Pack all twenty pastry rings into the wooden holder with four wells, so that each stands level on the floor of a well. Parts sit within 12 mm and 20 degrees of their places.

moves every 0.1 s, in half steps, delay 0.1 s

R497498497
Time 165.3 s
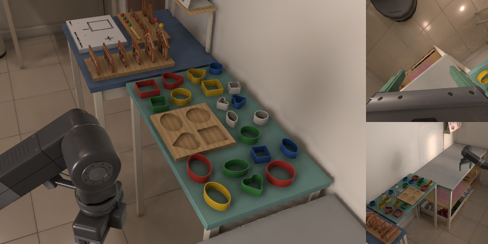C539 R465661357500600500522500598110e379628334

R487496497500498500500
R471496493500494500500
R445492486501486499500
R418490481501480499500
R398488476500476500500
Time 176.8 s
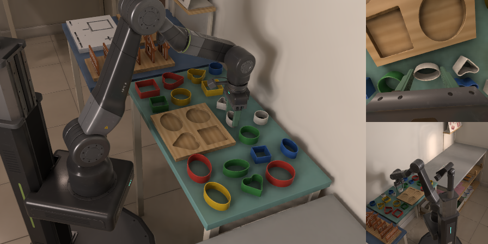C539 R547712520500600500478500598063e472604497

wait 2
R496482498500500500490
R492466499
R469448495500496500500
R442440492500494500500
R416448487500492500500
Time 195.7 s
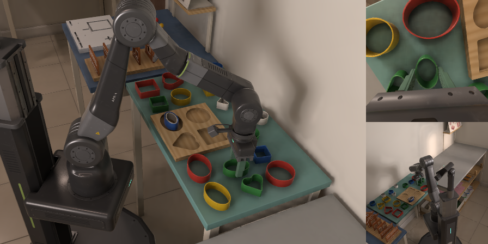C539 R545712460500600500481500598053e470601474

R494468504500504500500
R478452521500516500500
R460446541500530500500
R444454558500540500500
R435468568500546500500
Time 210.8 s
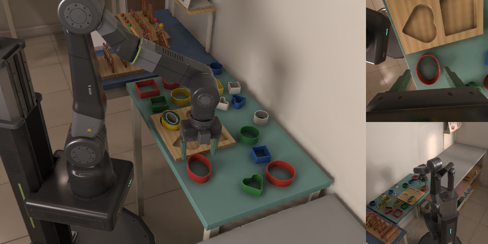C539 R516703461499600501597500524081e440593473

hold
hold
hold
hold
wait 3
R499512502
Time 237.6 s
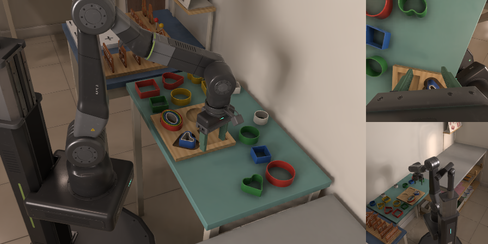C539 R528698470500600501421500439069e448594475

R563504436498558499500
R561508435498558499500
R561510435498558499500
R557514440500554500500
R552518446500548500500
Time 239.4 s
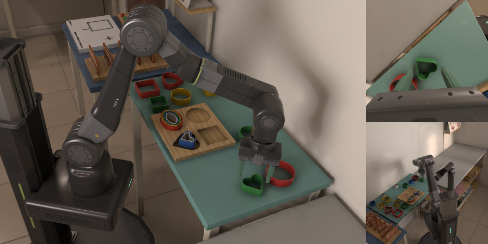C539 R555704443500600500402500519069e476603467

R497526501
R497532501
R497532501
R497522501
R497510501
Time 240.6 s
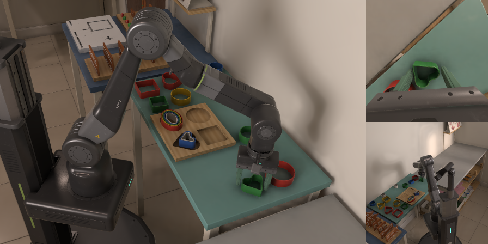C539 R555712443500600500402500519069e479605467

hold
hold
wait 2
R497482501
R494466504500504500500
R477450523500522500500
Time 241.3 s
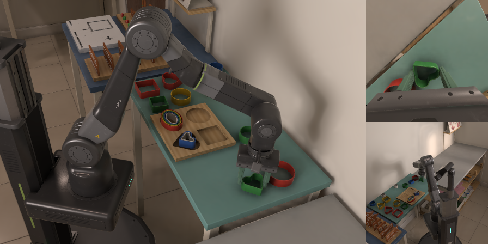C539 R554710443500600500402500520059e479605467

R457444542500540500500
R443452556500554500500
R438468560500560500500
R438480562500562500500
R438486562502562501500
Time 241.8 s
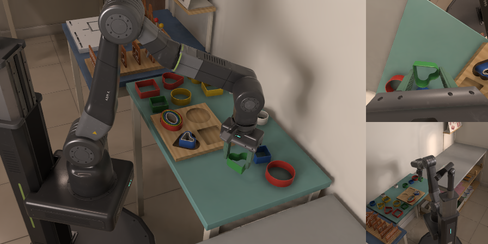C539 R542699456500600499420501560059e463598472

R438492562502562501500
R437494564502562501500
R437496564500562500500
R438500562500564500500
R438504562502564501500
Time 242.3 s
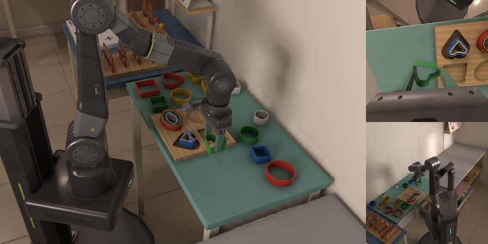C539 R526697471500600499461501592059e445594475

R438506560502562501500
R442510557502558501500
R446514553502552501500
R461514540502540501500
R477510523502524501500
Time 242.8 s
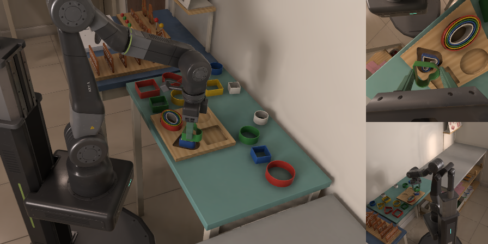C539 R509700488500600499519501598059e432593474

R490506509502512501500
hold
R500500500
hold
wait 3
R503500499
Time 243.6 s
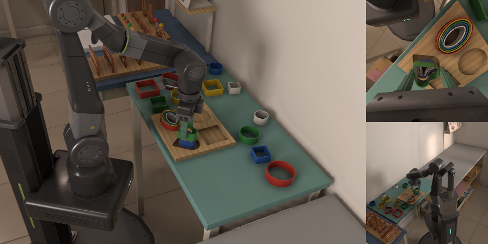C539 R507701490500600500527500596059e431593473

hold
hold
hold
R497508501500498500500
R497516501500496500500
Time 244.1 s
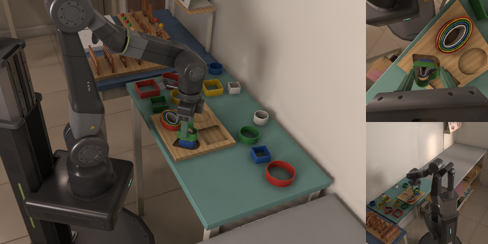C539 R507701490500600500527500596059e431593473

R500524500
R500528500
R498528499
R500526500
R500520500
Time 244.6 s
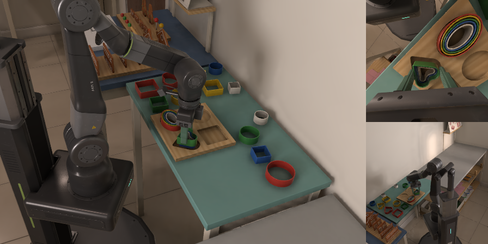C539 R507708490500600500525500597059e435593475

R498512499500500500510
R499504497500500500507
R501500498
hold
hold
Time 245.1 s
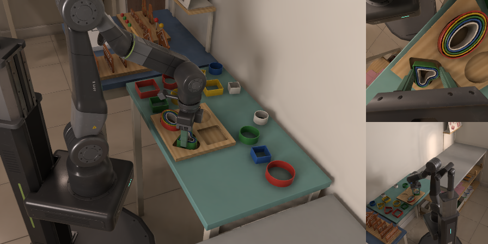C539 R507711490500600500525500597062e437593476

hold
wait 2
R500484500
R500468504
R501456527
R505452553500498500512
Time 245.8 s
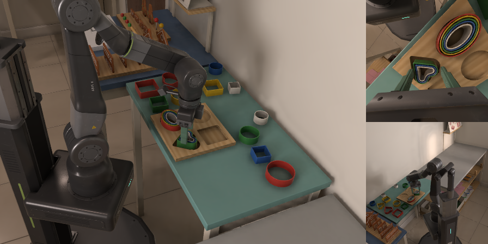C539 R507706491500600500525500597066e435593475

R511462579500496500500
R513478595500496500500
R514490602500496500500
R514494602
R514496602502496501500
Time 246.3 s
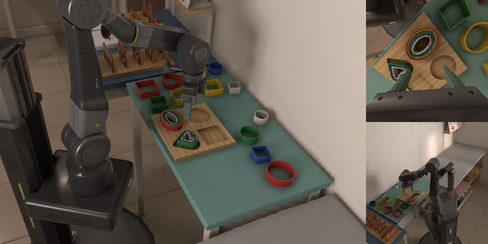C539 R509699512500600499523501597078e437593479

R512498601
R513500600503496499500
R515500600
R514502602502496501500
R512504601500496500500
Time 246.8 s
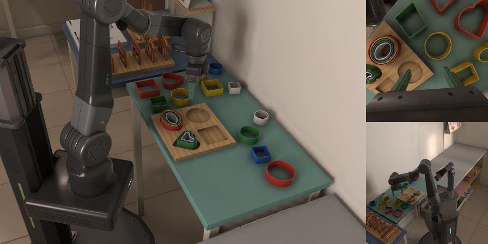C539 R513698543500600500519500598078e447596492

R513506600500496500500
R513506600503496499500
R513508600
R512510597502496501500
R512514593
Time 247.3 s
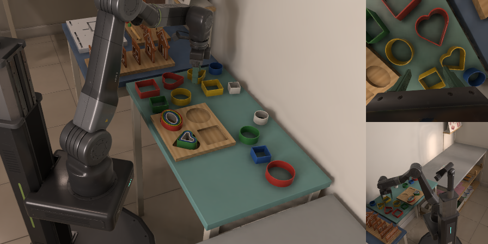C539 R516700571500600500516500599078e455603510

R511516584
R507512560501498498500
R504510535
R501504513
R501500503
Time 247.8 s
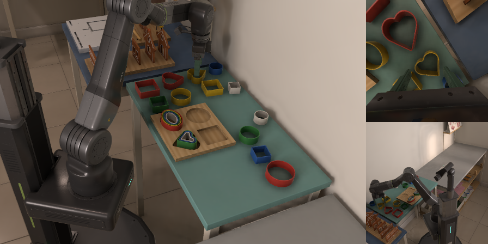C539 R519704588500600499514501599078e460611524

hold
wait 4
R497498497
hold
R499498497
hold
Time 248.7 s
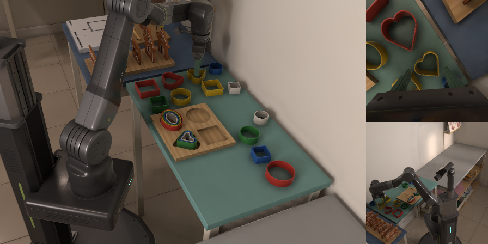C539 R518704588500600500514500599078e460611524

hold
R499514497
R498528495
R497534497
R499530497
R499522497
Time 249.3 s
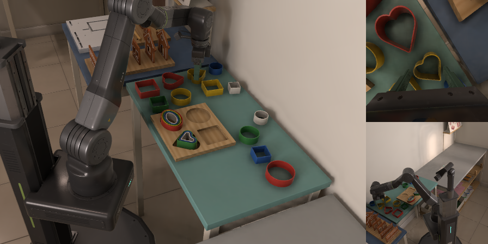C539 R518710587500600500514500599078e461612525

R501510498
R498504499
hold
hold
R501498498500500500482
hold
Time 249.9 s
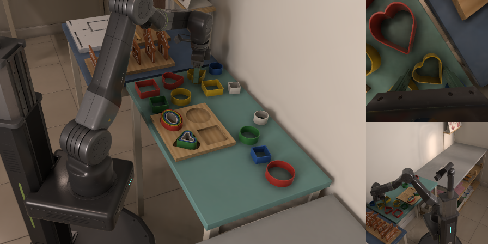C539 R518712587500600500514500599078e462613526

hold
hold
hold
hold
R498482499
R497464497502498501490
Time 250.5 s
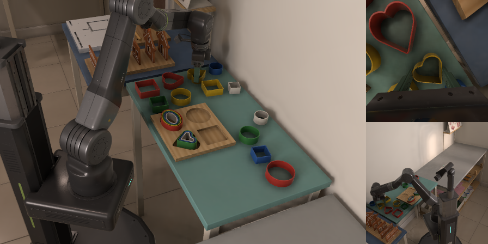C539 R518712587500600500514500599068e462613526

R496446483502486501500
R497438468500474500500
R492452448500458500500
R490472434500444500500
R490484428498438499500
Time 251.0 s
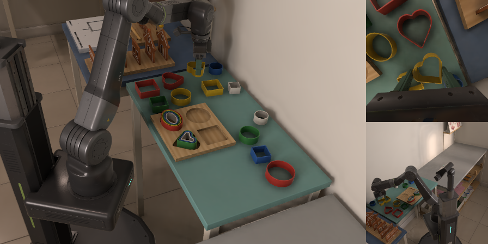C539 R518700581500600500495500600068e458607518

R490488428498438499500
R489492430500438500500
R490494428500438500500
R490494428498436499500
R490494428498436499500
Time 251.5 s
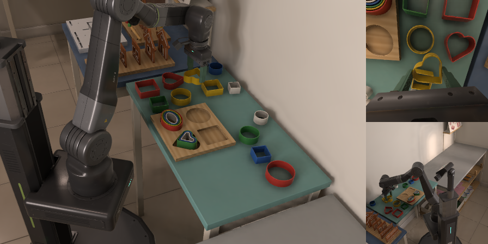C539 R515697562500600501440500580068e453600504

R489496430499438502500
R490498428499438502500
R490498428500438500500
R490498428499438497500
R489498430498436499500
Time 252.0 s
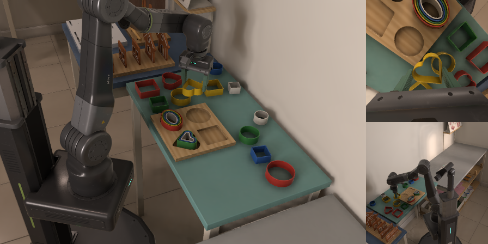C539 R513697544500600500407499538068e447596493

R489498430500436500500
R490500428500438500500
R490502428498438499500
R490502428498438499500
R490502428500438500500
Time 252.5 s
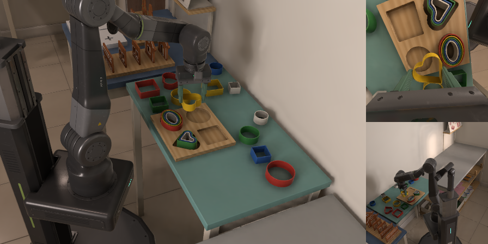C539 R511697523500600500403500474068e440594482

R490504428500436500500
R489504430498436499500
R489506430498438499500
R489508430500438500500
R490510432500440500500
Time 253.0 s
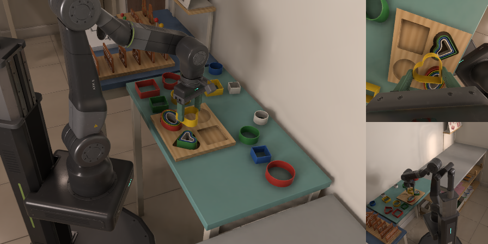C539 R508698504500600500435500424068e434593475

R492510440498446499500
R495508456498462499500
R497508472498476499500
R499504488500488500500
hold
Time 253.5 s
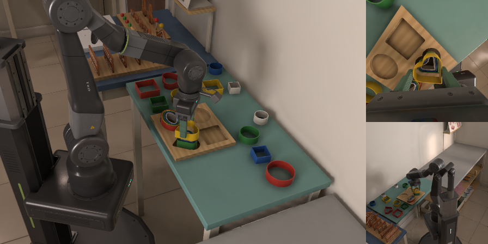C539 R507701490500600500471500404068e430593473

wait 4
R500500500
hold
hold
R500508500500498500500
R500518500
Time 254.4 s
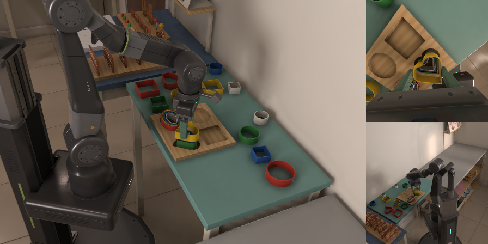C539 R507701490500600500473500404068e431593473

R500526500
R500530500
R500528500
R498526499
R498520499
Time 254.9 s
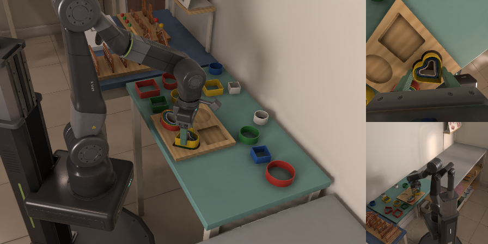C539 R507709490500600500474500404068e435593475

R500512500500500500510
R500504500500500500507
hold
hold
hold
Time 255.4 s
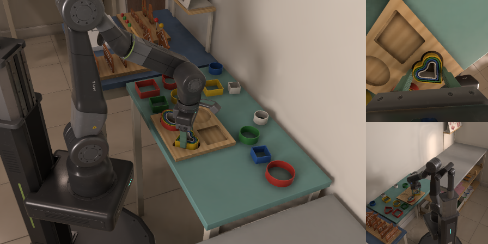C539 R507711490500600500474500404075e437593476

hold
hold
hold
R501484498
R498466504
R495452526500502500500
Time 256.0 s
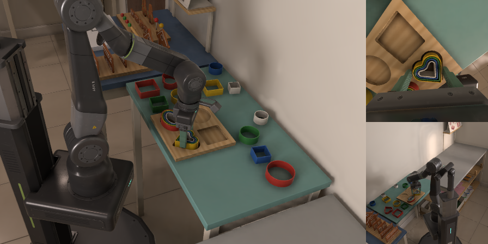C539 R507709490500600500474500404075e436593476

R491450551500504500512
R488462578500506500500
R487478595500506500500
R485488603500508500500
R485494603502508501500
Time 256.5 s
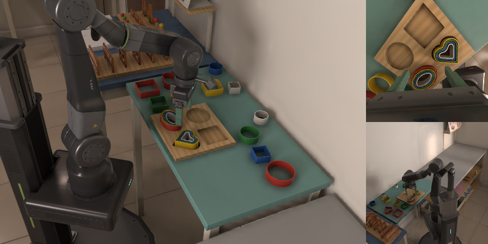C539 R504699509500600499469500405087e432593474

R483498602502508501500
R483498604502508501500
R485500605502508501500
R485504603502508501500
R485506603502508501500
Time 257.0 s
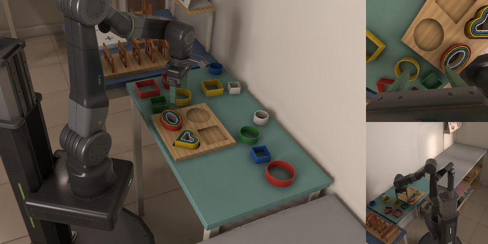C539 R499698534500600499463500407087e438593483

R483506602502508501500
R483510602502508501500
R483512602502508501500
R486516597502508501500
R487518584502506501500
